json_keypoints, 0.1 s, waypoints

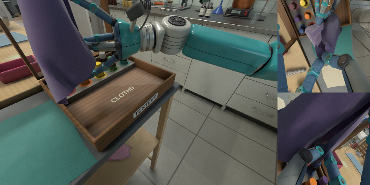R 440 -58 1030, 23 97 1, 97 -23 -2, 0, tips 0 -5 125, 82 0 119, 0 6 128, -79 0 120. L 426 -30 1230, 0 0 -100, -64 -77 0, 0, tips 0 5 124, 85 0 118, 0 -8 124, -75 0 122. Base. Head -29 41. Camera 150 -40 1124, 66 -36 -66, -48 -88 0
{"right": {"points": [411.6, -174.8, 1028.7, 429.8, -55.8, 1030.0, 449.3, -60.4, 1029.7], "thumb": [0.0, -5.2, 125.4], "index": [81.7, 0.0, 119.2], "middle": [0.0, 5.6, 127.5], "ring": [-79.3, 0.0, 120.2]}, "left": {"points": [426.4, -30.0, 1349.8, 419.9, -37.7, 1229.8, 432.8, -22.4, 1229.8], "thumb": [0.0, 5.1, 123.6], "index": [84.5, 0.0, 117.8], "middle": [0.0, -8.2, 123.7], "ring": [-75.3, 0.0, 122.1]}, "base": [0.0, 0.0, 0.000], "head": [-0.501, 0.722]}

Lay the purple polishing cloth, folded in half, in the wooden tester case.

{"right": {"points": [414.6, -180.3, 1032.4, 431.3, -61.0, 1030.4, 450.8, -65.4, 1030.1], "thumb": [0.0, 24.8, 101.5], "index": [79.6, 0.0, 120.3], "middle": [0.0, -38.5, 89.6], "ring": [-75.0, 0.0, 122.1]}, "left": {"points": [426.7, -29.6, 1348.9, 420.1, -37.3, 1228.9, 433.0, -21.9, 1228.9], "thumb": [0.0, -8.4, 115.3], "index": [83.9, 0.0, 117.9], "middle": [0.0, 11.5, 111.4], "ring": [-75.5, 0.0, 122.1]}, "base": [-0.8, 0.0, 0.000], "head": [-0.484, 0.721]}
